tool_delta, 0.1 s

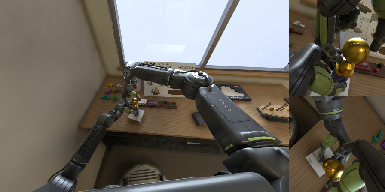R -62 485 395, 48 88 2, -87 48 -6, 49, tips 15 15 124, 24 78 125, 6 79 126, -10 40 66, -21 39 60. L -69 563 393, 78 59 22, 26 1 -96, 33, tips 15 -23 124, 21 -71 125, 4 -70 125, -12 -65 122, -28 -67 110. Base. Head -5 48. Camera 669, 0 74 67, 100 0 0

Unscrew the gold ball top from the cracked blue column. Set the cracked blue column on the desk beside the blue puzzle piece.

R499499500500526550499t500500500i500500500m500501499r500500500l500500500 L496501503500499500485t499480495i499514496m500506498r500500500l500499500 B500500500
